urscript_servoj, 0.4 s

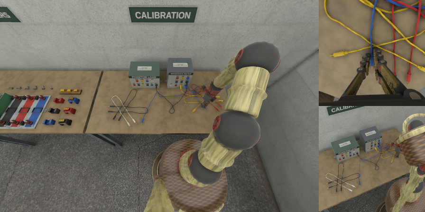R joints 28 26 34 96 0 23 123, 489 -243 19, 0 0 -100, 48 -88 0, 10. Torso joints 273. Base. Camera 41 182 926, 46 -5 -88, -10 -100 0
servoj([0.4882, 0.4499, 0.5990, 1.6811, 0.0004, 0.4074, 2.1523])
rq_move(235)
set_torso([0.273])
set_base([0.000, 0.000, 0.0000])

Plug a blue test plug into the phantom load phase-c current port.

servoj([0.4665, 0.3501, 0.5713, 1.7392, 0.0020, 0.4776, 2.0879])
rq_move(255)
